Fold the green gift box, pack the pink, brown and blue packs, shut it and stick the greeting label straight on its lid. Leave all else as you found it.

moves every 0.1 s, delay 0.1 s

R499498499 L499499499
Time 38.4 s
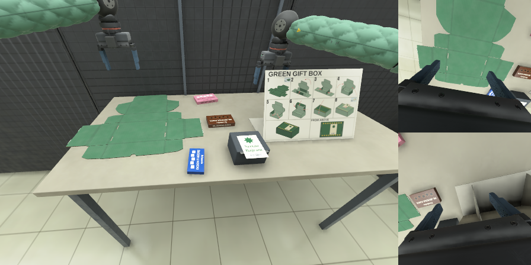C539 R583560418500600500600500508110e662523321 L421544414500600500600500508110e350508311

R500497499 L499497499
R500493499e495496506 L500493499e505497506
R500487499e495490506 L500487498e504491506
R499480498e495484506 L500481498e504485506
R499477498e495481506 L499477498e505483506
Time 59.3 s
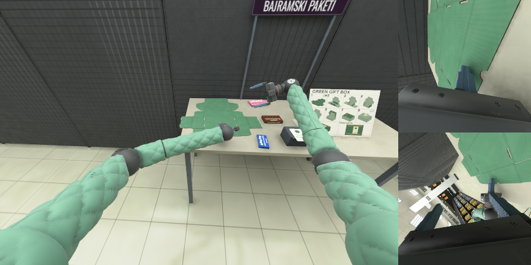C539 R586601464407536506531587462110e628608336 L538655448499557582501582443000e427614342

L499500477
L499500477
L500500477e499505498
L500500477e499504498
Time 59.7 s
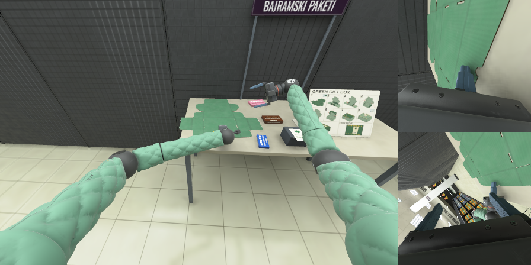C539 R586601464407536506531587462110e628608336 L538655441499557582501582443000e424616340

L500500477
L500500477
L499500477
L499500477
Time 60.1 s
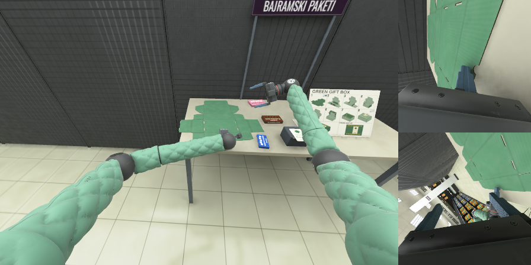C539 R586601464407536506531587462110e628608337 L538655432499557582501582443000e421618339

L500500476
L500500477
L500500477e500504498
L499500477
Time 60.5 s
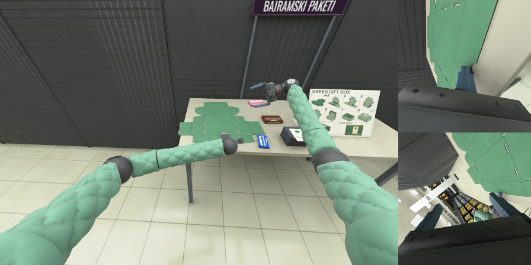C539 R586601464407536506531587462110e628608337 L538655423499557582501582443000e419620337

L499500477
L499500477
L500500476
L500498478
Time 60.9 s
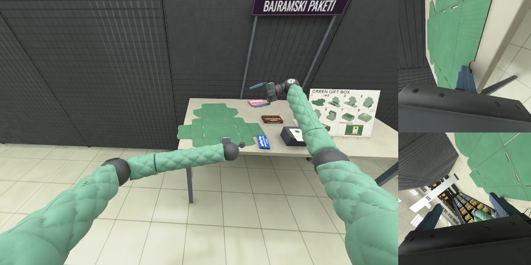C539 R586601464407536506531587462110e628608337 L538655413499557582501582443000e417622336

L500490485
L499482491502500500511
L495483487512499500500e496498500
L492491477522499501522
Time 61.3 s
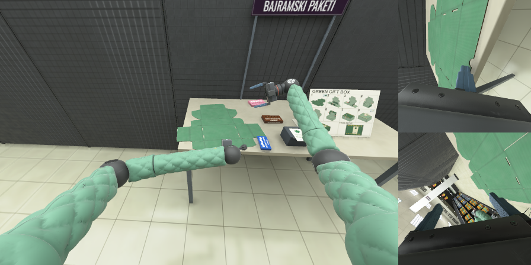C539 R586601464407536506531587462110e628608337 L538652407499556583501583444000e415623335

L489494472527500501500
L490494471527501500508
L491495474525500500500e495508493
L492496477522500500503e498506496
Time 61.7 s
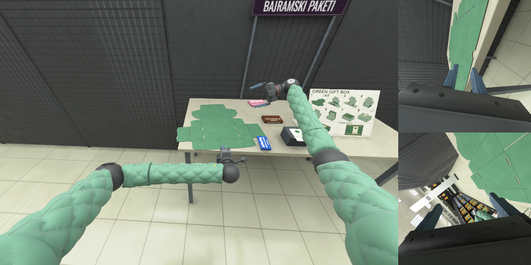C539 R586601464407536506531587462110e628608337 L535649397499525597500597475030e411625332

L494496484516500500500e500504498
L496498489511500500500e501503498
L498497495
hold
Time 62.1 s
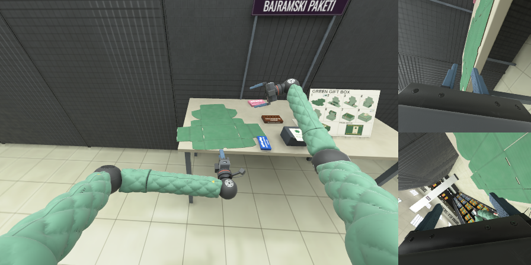C539 R586601465407536506531587462110e628608337 L532648390499501600500600499033e409627331

hold
hold
L503491523490497499489
L507484546479495499478e517489512
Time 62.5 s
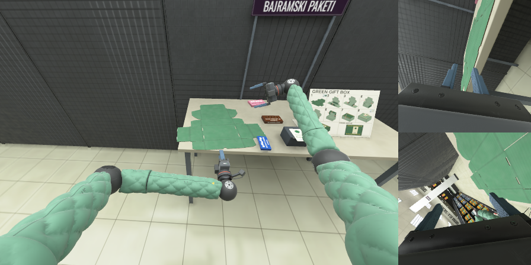C539 R586601465407536506531587462110e628608337 L533649390498502600500600498033e409627331

L509482557474494499500e522483517
L508485557475495498478e525482517
L506492557479497498500e524484515
L505497560483499498500e525484514
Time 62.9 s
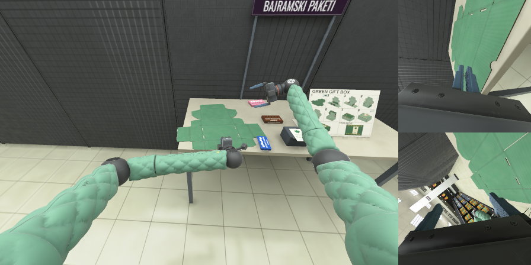C539 R586601464407536506531587462110e628608337 L536642415490536593504593464007e417621336

L504503560485500498500e527486512
L504504560486500498493e531485512
L503506561487500499500e535484512
L503509556488501499500e538485511
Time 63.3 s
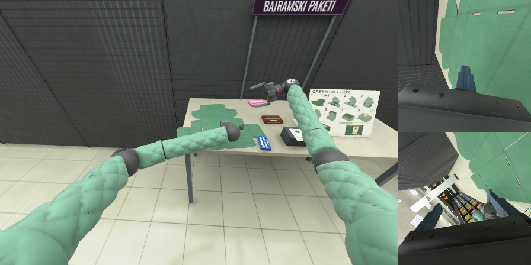C539 R586601464407536506531587462110e628608337 L538644441491556583506583445000e427614342

L501515548492501499500e536491507
L499522535496500499500e531497503
L497520519e523502500
L498511506
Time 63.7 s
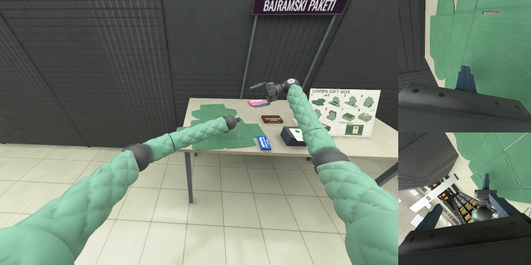C539 R586601464407536506531587462110e628608336 L539652459491564576507577436000e438609345

L498508499
L497507498
L489504498
L479501497
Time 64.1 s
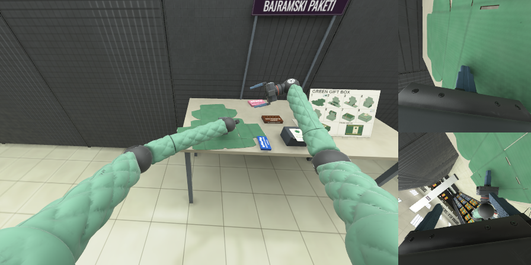C539 R586601464407536506531587462110e628608336 L538655460492564577507577437000e439611344

L472501496
L471501496
L472501497
L473501496
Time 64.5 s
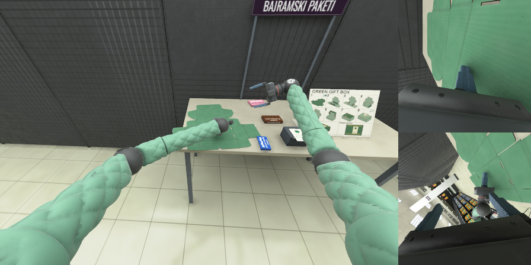C539 R586601464407536506531587462110e628608337 L528655459492564577507577437000e430613343

L475501493
L479501489
L486501482e488503497
L493499479
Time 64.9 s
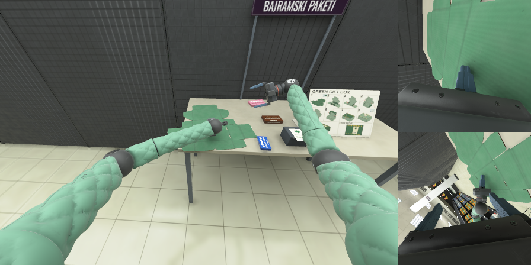C539 R586601464407536506531587462110e628608336 L519655456492563577507577437000e420614341

L497490483
L499480487500500500510
L499478474504500501506
L497485454507500501508
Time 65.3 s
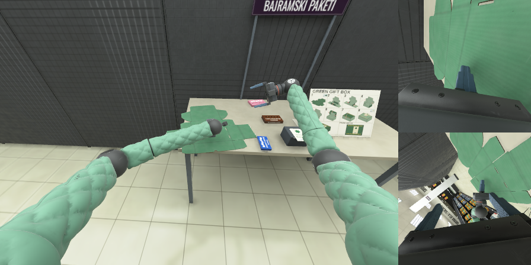C539 R586601464407536506531587462110e628608336 L518650449492563577507578437000e415613340

L494490443509500501500e478513487
L494490444510500501509e480512487
L495490443511500501500e482512487
L496492443511500501505e485514486
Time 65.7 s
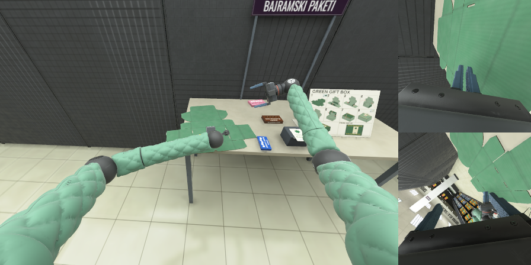C539 R586601464407536506531587462110e629608337 L516646426491552585506585448008e405617335

L496493446512500501500e488514487
L496496448514499502510e490514487
L496501453519499502500e494516487
L497505460523500502507e497516488
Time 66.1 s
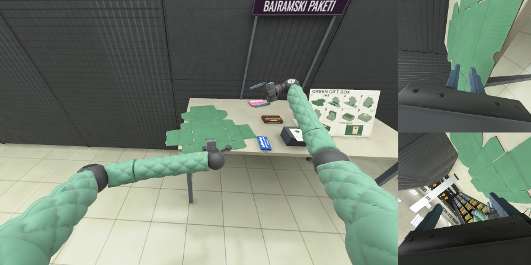C539 R586601464407536506531587462110e629608337 L515644404490535593504594465023e397623329

L497508466522500502500e500515489
L498506472520500502503e502512492
L499504480515500502500
L499503487509500501500
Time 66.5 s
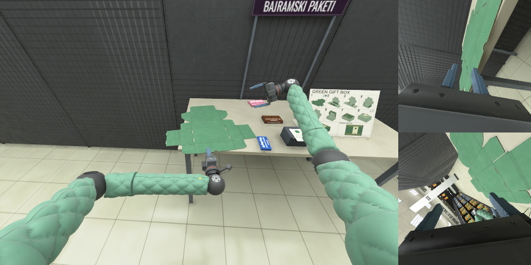C539 R586601465407536506531587462110e628608337 L514647391490505599501600495033e396628325

hold
hold
L500498499501500500500
hold
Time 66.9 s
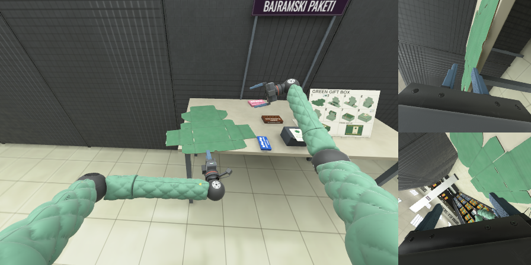C539 R586601465407536506531587462110e628608337 L514648389489500599500600500033e396630324

hold
L509513508500497500500
L517525516499494500494e533514503
L513522522e529509504
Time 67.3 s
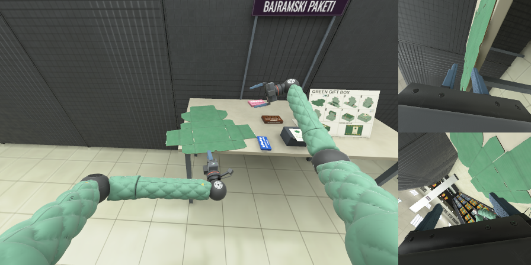C539 R586601465407536506531587462110e629608337 L517652392487500599500600500033e399631324

L503510524500498500500e515501504
L497502520e506497504
L497499512
L498498507
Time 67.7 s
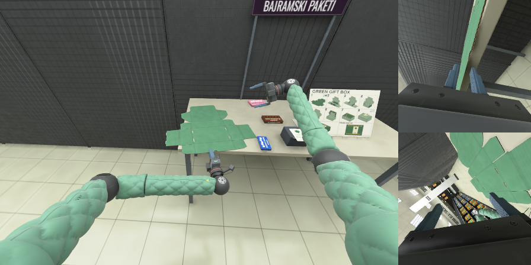C539 R586601464407536506531587462110e628608337 L519657400483500599500600500027e406633325

hold
hold
L499499500500500500473
hold
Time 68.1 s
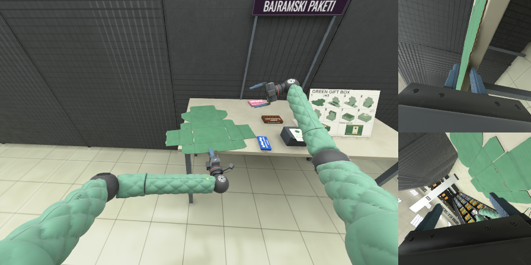C539 R586601464407536506531587462110e628608337 L519657402484500599500600500027e406632326

L499498499
hold
hold
hold
L493487491498504497500
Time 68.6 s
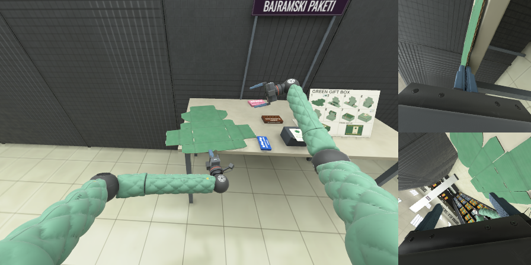C539 R586601464407536506531587462110e628608337 L518657402483500599500600500002e406632326

L487476484495509493500
L484470481494511491500e460485494
L484469480494511491500e462483494
L484470480494511491500e463483493
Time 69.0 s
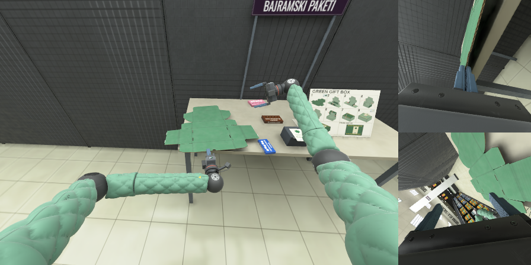C539 R586601464407536506531587462110e628608337 L515649397494507600507600493002e394629324

L484472481494510491500e463484491
L485472482494510492500e465483491
L485470482494510492500e465482490
L485472481494510491500e465481488
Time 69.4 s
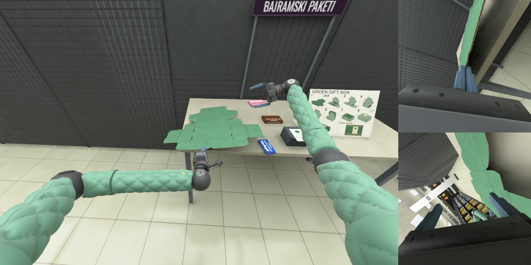C539 R586601465407536506531587462110e629608337 L509637389511516598517597482002e378621320

L484471481494510491500
L484470481494510491500
L484472481493510492500
L486474483494509492500
